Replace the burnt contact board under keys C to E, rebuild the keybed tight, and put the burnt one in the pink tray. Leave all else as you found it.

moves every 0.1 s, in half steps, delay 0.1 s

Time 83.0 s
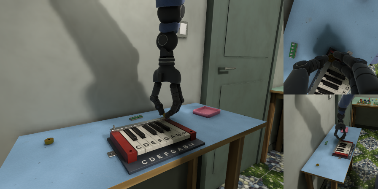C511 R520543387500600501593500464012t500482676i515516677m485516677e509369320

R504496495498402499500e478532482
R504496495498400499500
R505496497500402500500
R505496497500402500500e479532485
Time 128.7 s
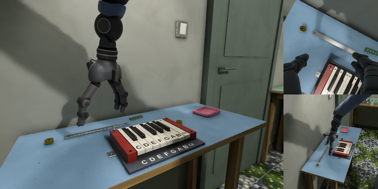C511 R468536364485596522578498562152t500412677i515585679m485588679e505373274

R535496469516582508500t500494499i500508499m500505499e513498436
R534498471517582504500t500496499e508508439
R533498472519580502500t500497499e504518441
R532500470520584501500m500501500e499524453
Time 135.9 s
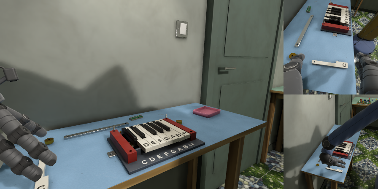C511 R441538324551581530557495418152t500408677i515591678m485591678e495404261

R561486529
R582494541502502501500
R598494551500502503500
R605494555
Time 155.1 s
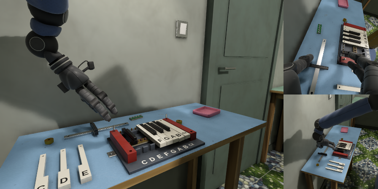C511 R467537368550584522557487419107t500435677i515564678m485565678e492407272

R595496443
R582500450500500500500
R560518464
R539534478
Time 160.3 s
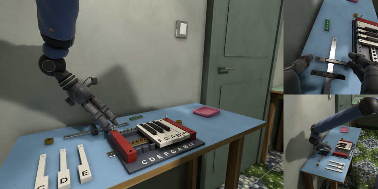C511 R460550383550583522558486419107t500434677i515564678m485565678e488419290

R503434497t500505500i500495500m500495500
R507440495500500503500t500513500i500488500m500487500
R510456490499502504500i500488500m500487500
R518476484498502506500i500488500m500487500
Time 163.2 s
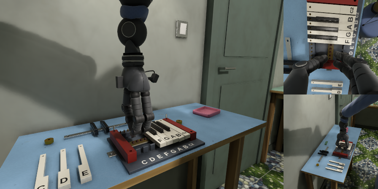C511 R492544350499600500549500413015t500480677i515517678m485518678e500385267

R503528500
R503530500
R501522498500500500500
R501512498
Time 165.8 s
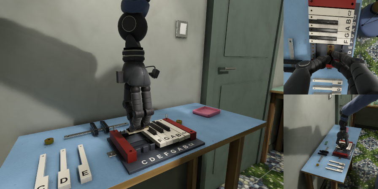C511 R493537352500600500548500413000t500489675i515511678m485512677e502380268

R534492572e486508568
R544496595e482514589
R552496607501500498500e483516603
R557496611
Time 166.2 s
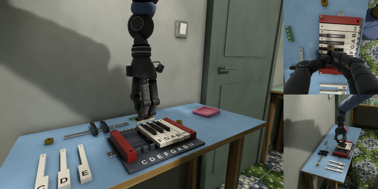C511 R501536369500600500549500413000t500489676i515511678m485512678e500381286

R558494612
R557496611
R550498603501502498500
R545504588
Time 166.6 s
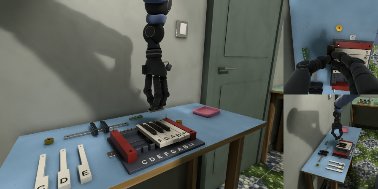C511 R512536394501600500548500412000t500489676i515511678m485512678e499385309

R534520566
R521544540
R513558519e491548546
R506556505
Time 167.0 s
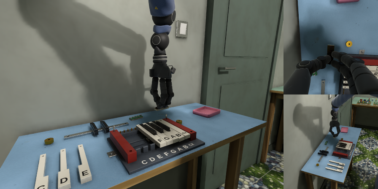C511 R518546407501600500548499412000t500489676i515511678m485512678e497393322

R503544500
R503526497
R503508497t500511495i500491496m500492496
Rt500503498i500497498m500497498
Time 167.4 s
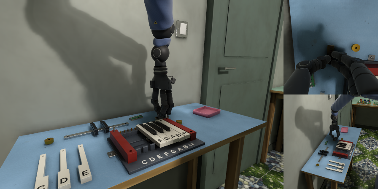C511 R518553408501600500548500412000t500489676i515511678m485512678e496398324

Rt500495500i500504500m500504500
Rt500492501i500507500m500506500
Rt500491502i500508501m500507501
Rt500494501i500505501
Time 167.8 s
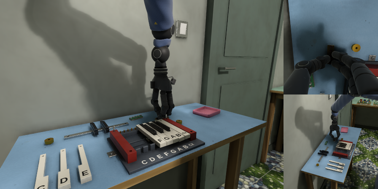C511 R518553407501600500548500412012t500482676i515517678m485516678e496398324

Rt500498500m500502500
R503490500
R503476500i500499500
R501456498
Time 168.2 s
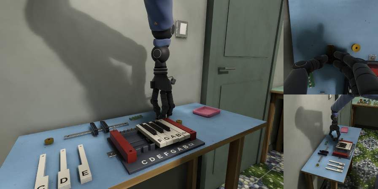C511 R518552408501600500548500412016t500480676i515519679m485518678e496396323

R501434498
R498430499500492497500t500497500i500503499m500503500
R492442501501480493500
R475464505504458485500i500503500
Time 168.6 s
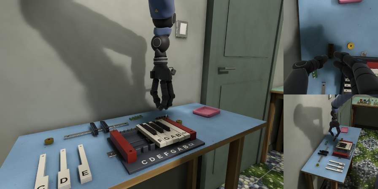C511 R517538408503600501554499416019t500479676i515520678m485520678e498390317

R458484510509430476500
R446496510516412471500e458594391
R444498509523404472500e463608372
R447496508527400476500e471620358
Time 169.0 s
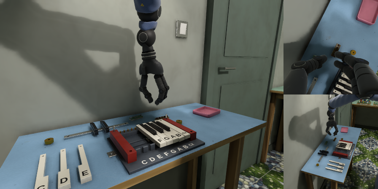C511 R508536410516597516589493455021t500478676i515521678m485521678e490406293

R448496510532398482500e484624358
R451500509534398489500
R451500512537398496500
R454502512536402503500e505606434
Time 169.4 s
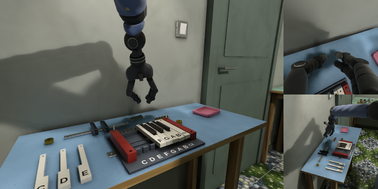C511 R496536413502588548595483527021t500477676i515521678m485521678e489432265

R460506514532412511500e501586480
R473518511524434512500e498572509
R487540507514460509500e497572516
R495546503508480506500e501562514
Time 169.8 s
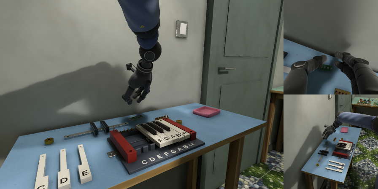C511 R486542416466576555565476572021t500477676i515521678m485521678e489448264

R502536501
R504522498
hold
hold
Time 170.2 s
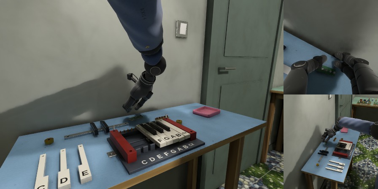C511 R486548416463574556563476574021t500477676i515521678m485521678e489453264

hold
hold
R503508500500498500500
R504518501
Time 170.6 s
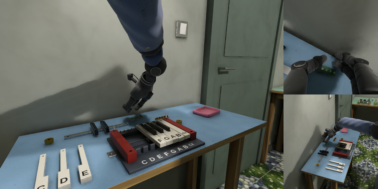C511 R486549416462574555563476574021t500477676i515521678m485521678e489454264

R504524501500498500500
R504524498
R510516490499498502500
R515504481
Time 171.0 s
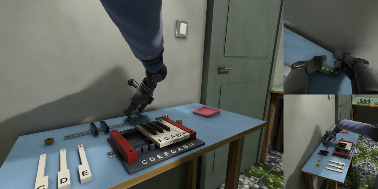C511 R487554416461574555562477575020t500478676i515521678m485521678e490459264

R519500477500500500500e503498487
R518498478e504500488
R513494484t500498501e503504490
R506488492t500501501i500497500m500497500e500494497
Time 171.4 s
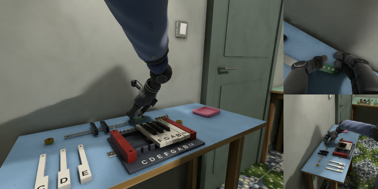C511 R490554412461574555562477575020t500478676i515521678m485521678e490458261

R503472500498504499500t500504499i500496499m500497499e496478502
R502458501497510497500t500509497i500493498m500494498e496464499
R501462496489530494500t500501500i500499500m500499500
R501474493481554492500t500503499i500498499m500498500e500452490
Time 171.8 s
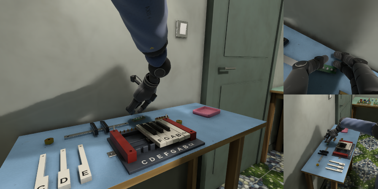C511 R490548411469577555569478569010t500484675i515516677m485517677e490450260

R499486492474574491500t500497502i500502501m500501502e500488497
R500492490467586493500t500498501e491478536
R502494491463594498500m500501501e480426584
R507494495462600505500e482392633
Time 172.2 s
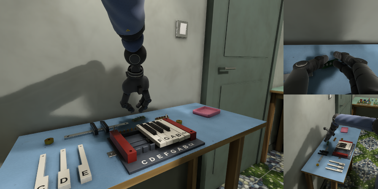C511 R491547409504590543597486520014t500481676i515518678m485518678e488440267

R507490495463602514500e490376655
R511494493465602521500e504380666
R512494492470598524500e518384659
R513498490474592528500e526406640
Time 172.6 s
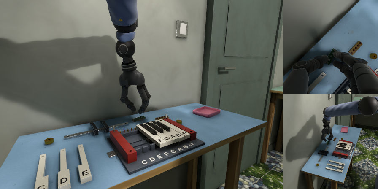C511 R492546407510599508581497442015t500481676i515518678m485518678e489413298

R509494492483572525500e524432600
R506496492492546516500e518460561
R502496494498522509500
R503496497499506504500
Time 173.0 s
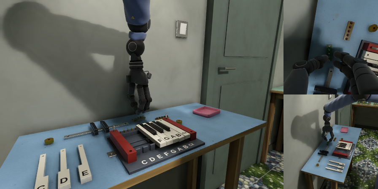C511 R493546406500600500561500421015t500481676i515518678m485518678e493402311

R503498500
hold
hold
R500500503500496500500
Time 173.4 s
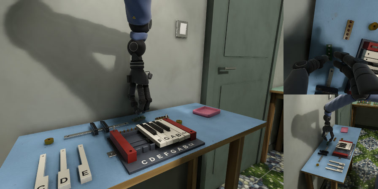C511 R493546406500600500561500420015t500481676i515518678m485518678e493402312

R498508506500490500500
R499520504500490500500
R500528500
R501524498500500500500
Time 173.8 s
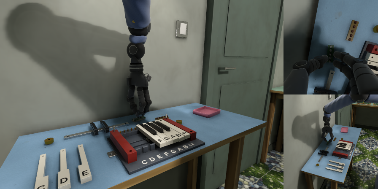C511 R492552407500600500565500424015t500481676i515518678m485518678e492406314

R503516500
R503506500
hold
Rt500502500i500498500m500497500
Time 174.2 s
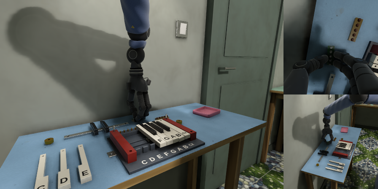C511 R492554407500600500565500424014t500481676i515518678m485518678e491408314

Rt500504500i500495500m500494500
Rt500504500
Rt500504500i500495500m500494499
Rt500505500i500495500m500500499
Ri500495500
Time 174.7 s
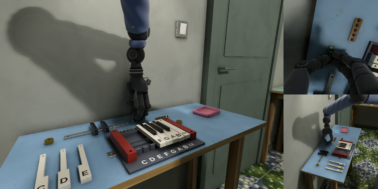C511 R492553407500600500565500424004t500486676i515512678m485512678e491407314

Rt500505500i500495500
Rt500501500i500499499m500499500
Rt500506497i500494497m500494498
Rt500511494i500490495m500490496
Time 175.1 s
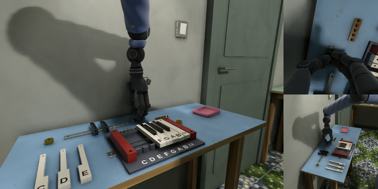C511 R492553407500600500565500424002t500488677i515511679m485514678e491407314

Rt500512494i500489495m500491496
Rm500491496
Rt500513494i500488495m500490496
Rt500514493
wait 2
R504492498
R504480498
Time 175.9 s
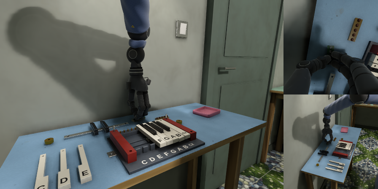C511 R492552407500600500565500424000t500489676i515511678m485512677e491407314

R501460498
R503440497
R504434495
R501440493
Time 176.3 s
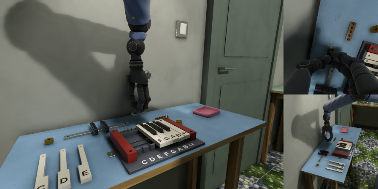C511 R492540406500600500565500424000t500489676i515512678m485512677e493400311

R502458478500502500500
R501478454500504500500
R501488426500508500500e500486446
R501494400500510500500e502482424
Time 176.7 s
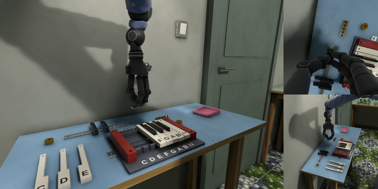C511 R492536394500600500561500421000t500489676i515511678m485512677e494394301

R502496383498512499500
R503496376498512499500
R503498376498512499500
R503498379498512499500e516488405
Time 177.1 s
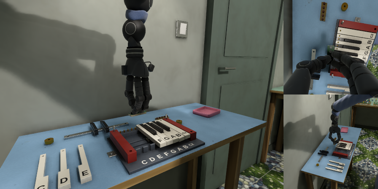C511 R492536367500600500553500415000t500489676i515512678m485512677e496390278

R502502396498510499500e516490420
R503506417500508500500e512498438
R503526446
R501546473498502499500
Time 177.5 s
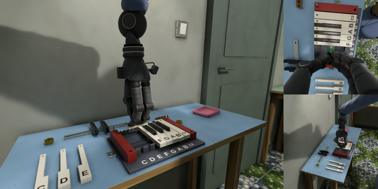C511 R493541351500600500549500413000t500489676i515512678m485512677e500389263

R500550490
R501536496
R504516498
hold
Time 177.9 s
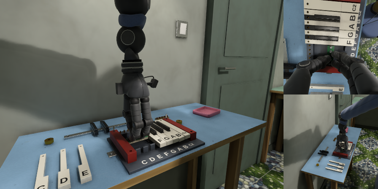C511 R493548350501600499549499413000t500489676i515512678m485512677e497396263

hold
R501496498
hold
hold
hold
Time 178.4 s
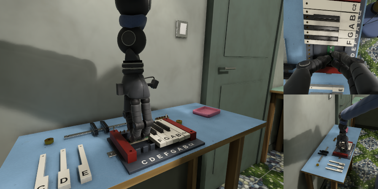C511 R492548350501600499549499413000t500489676i515512678m485512677e497396263

R501496498500500503500
R501498498
R503502500
R503506500
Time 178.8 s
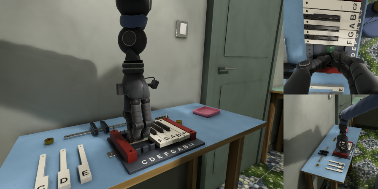C511 R492548350500600499549499413000t500489676i515512678m485512677e497396264

R501506498
R501506498
R501506498
R503506500
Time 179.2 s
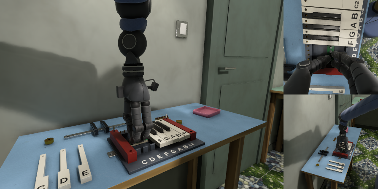C511 R492550350500600499549499413000t500489676i515512678m485512677e496398264

R501496498
hold
hold
hold
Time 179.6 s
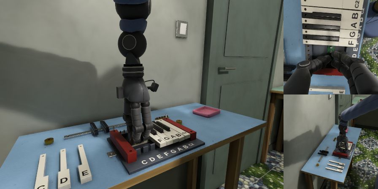C511 R492550350500600499549499413000t500489676i515512678m485512678e496398264

hold
hold
R501492498
R501490498
hold
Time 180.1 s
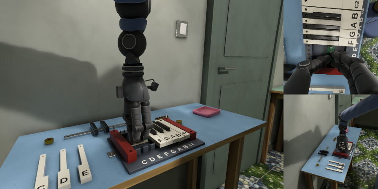C511 R492549350500600499549499413000t500489676i515512678m485512678e496397263

hold
R503496500
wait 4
R504496498
R504498498502500501500
R504502498
